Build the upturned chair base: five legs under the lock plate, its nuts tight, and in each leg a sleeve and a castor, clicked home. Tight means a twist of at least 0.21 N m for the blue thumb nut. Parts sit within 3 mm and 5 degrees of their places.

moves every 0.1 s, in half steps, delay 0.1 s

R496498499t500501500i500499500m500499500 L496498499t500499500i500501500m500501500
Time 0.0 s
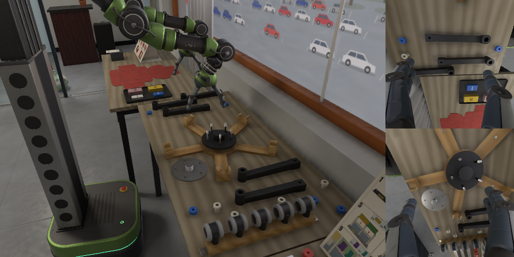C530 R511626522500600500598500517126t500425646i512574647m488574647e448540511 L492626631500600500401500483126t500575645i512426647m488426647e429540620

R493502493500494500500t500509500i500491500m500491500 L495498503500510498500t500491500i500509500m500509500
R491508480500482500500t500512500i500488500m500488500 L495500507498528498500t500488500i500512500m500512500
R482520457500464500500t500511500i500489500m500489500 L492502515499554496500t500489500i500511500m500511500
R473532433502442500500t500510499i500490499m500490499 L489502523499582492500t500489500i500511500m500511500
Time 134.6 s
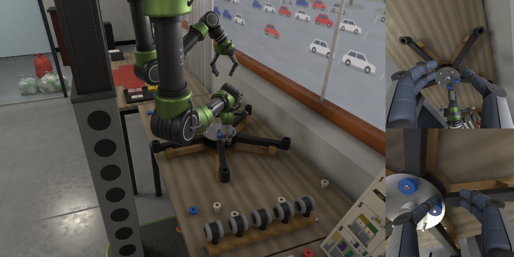C530 R531658507500600500498500400043t500467646i512527646m488527646e485589418 L535609573500600500598500478047t500532646i512469646m488468646e456589528

R448502484t500507499
R442500510
R457500532
R477500547t500497501
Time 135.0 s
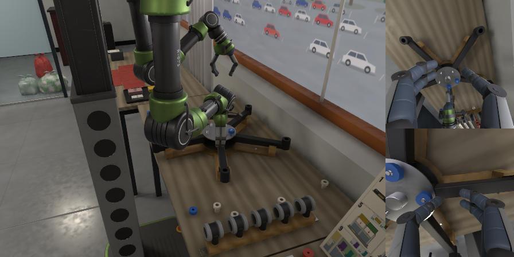C530 R524658505500600500498500400033t500477644i512527646m488527646e482588413 L534609573500600500598500478047t500532646i512469646m488468646e455589528

R489500545t500495501
R491500535t500492502
R504498531t500491502
R525496534t500493501
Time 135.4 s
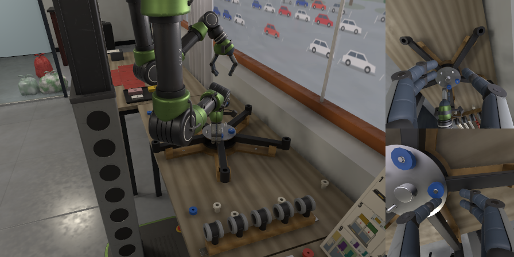C530 R521658512500600499498499400036t500474645i512527646m488527646e485589416 L534609573500600500598500478047t500532646i512469646m488468646e455589528

R536494532t500498500
R527496520t500501500
hold
Rt500502500
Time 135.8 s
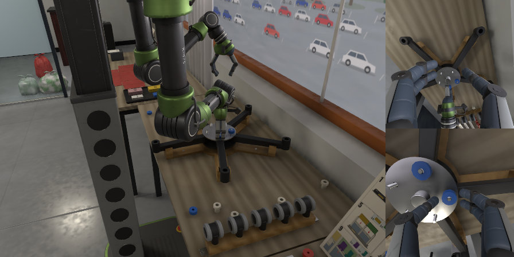C530 R526658517500600499498499400039t500471646i512527646m488527646e488589422 L534609574500600500598500478047t500532646i512469646m488468646e455589528

hold
hold
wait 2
R499502490
R503504482
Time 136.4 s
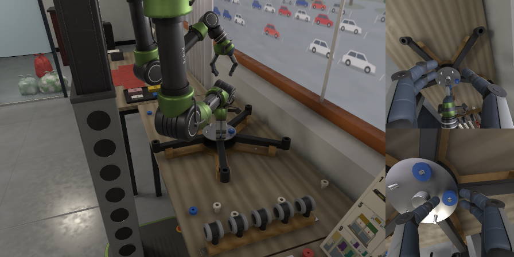C530 R526658517500600500498500400038t500472646i512527646m488527646e488589423 L534609573500600500598500478047t500532646i512469646m488468646e455589528

R513504478
R526502476
R527500470
R522500461
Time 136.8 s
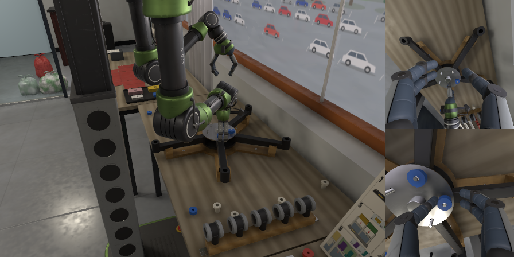C530 R529658513500600500498500400040t500469646i512527646m488527646e487589421 L534609573500600500598500478047t500532646i512469646m488468646e455589528

R505500454t500504499
R489500452t500505499
R468500459t500506498
R454500469
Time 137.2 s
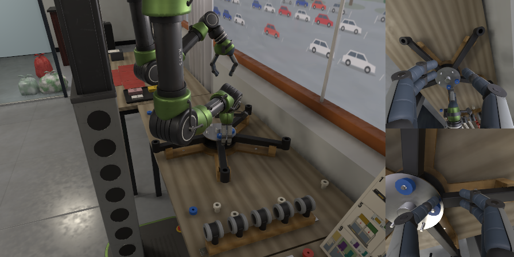C530 R531658507500600500498500400039t500470646i512527646m488527646e485589418 L535609574500600500598500478047t500532646i512469646m488468646e455589528

R455500477t500504499
R468500485
R469500507t500498501
R463500533t500497501
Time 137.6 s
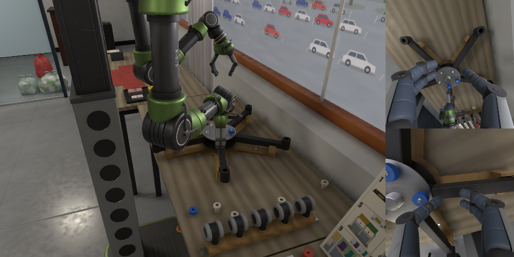C530 R524658503500600500498500400034t500475644i512527646m488527646e482588412 L534609573500600500598500478047t500532646i512469646m488468646e455589528

R472500554
R493498564
R522496558
R538494546
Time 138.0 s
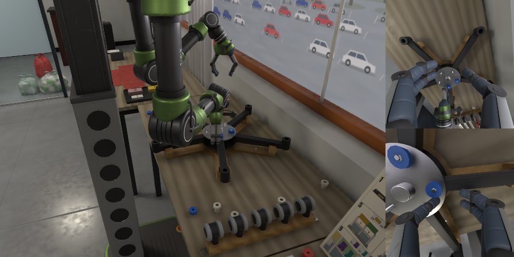C530 R521658512500600499498499400037t500473645i512527646m488527646e484589416 L534609573500600500598500478047t500532646i512469646m488468646e455589528

R534496527
R519496511
hold
hold
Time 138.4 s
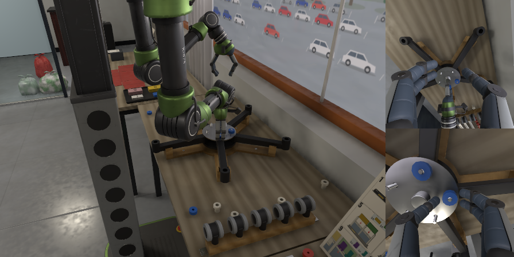C530 R526658517500600499498499400037t500473645i512527646m488527646e488589423 L534609574500600500598500478047t500532646i512469646m488468646e455589528

hold
hold
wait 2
R498498500500492500500
R498494500500482500500
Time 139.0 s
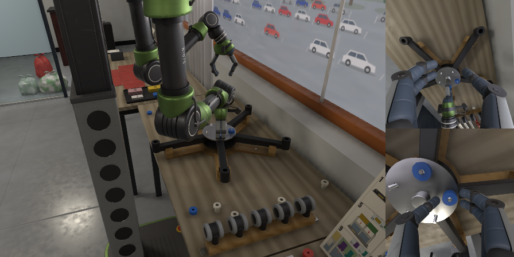C530 R526658517500600500498500400037t500473645i512527646m488527646e488589423 L534609573500600500598500478047t500532646i512469646m488468646e455589528

R498488498500460500500
R499486496500434500500
R501488496500410500500
R500494498500390500500
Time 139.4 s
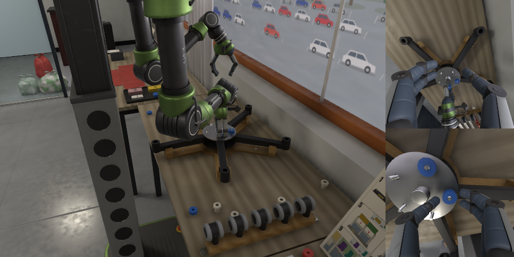C530 R526656516500600499519499402037t500473645i512527646m488527646e489589424 L534609573500600500598500478047t500532646i512469646m488468646e455589528

R500496500502380500500
R500498500502374502500
R500500498502372502500
R502504498502372502500
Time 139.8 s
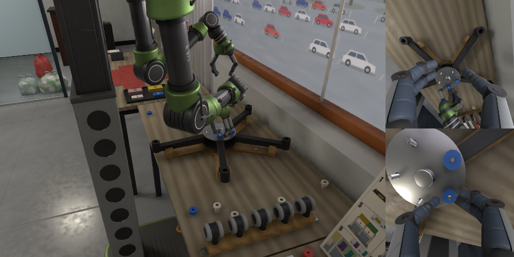C530 R526656516501600499577499436037t500473645i512527646m488527646e494588432 L534609573500600500598500478047t500532646i512469646m488468646e455589528

R500508498500380502500
R500510498500394502500
R498508498500420502500
R498504498500454502500
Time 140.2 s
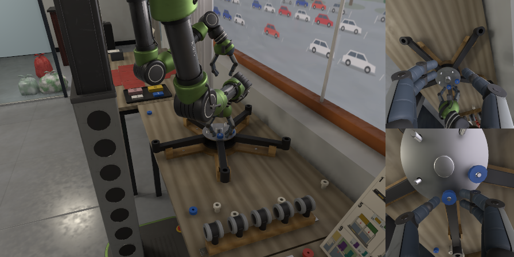C530 R527657516501600500600499503037t500473645i512527646m488527646e500585444 L534609573500600500598500478047t500532646i512469646m488468646e455589528

hold
hold
hold
hold
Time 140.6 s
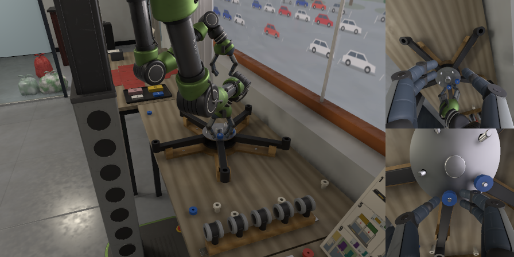C530 R526658516500600500597500523037t500473645i512527646m488527646e502584447 L534609573500600500598500478047t500532646i512469646m488468646e455589528

Rt500508500i500492500m500492500
Rt500503500i500498500m500498500
Rt500515495i500489497m500489497
Rt500505500i500496500m500495500
Rt500498501m500497501
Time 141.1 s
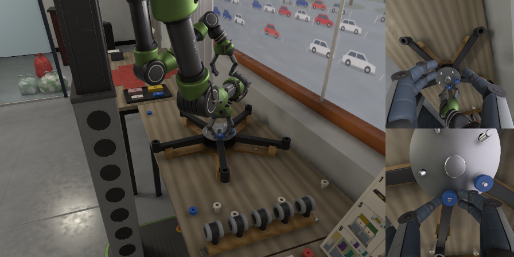C530 R526658516500600500597500523027t500478645i512522646m488522646e502584447 L534609573500600500598500478047t500532646i512469646m488468646e455589528

Ri500503501m500499501
Rt500508498i500495499m500496499
Rt500523490i500484494m500484494
Rt500534482i500474489m500476489
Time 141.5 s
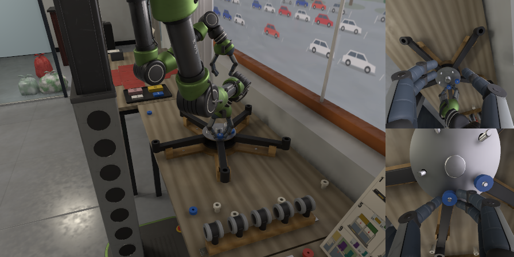C530 R526658516500600500597500523023t500478645i512520646m488517646e502584447 L534609573500600500598500478047t500532646i512469646m488468646e455589528

Rt500533481i500475488m500477489
R500498500500510498500t500530483i500476489m500479490
R500496500500530498500t500529485i500476490m500480491
R500496500500562500500i500477490
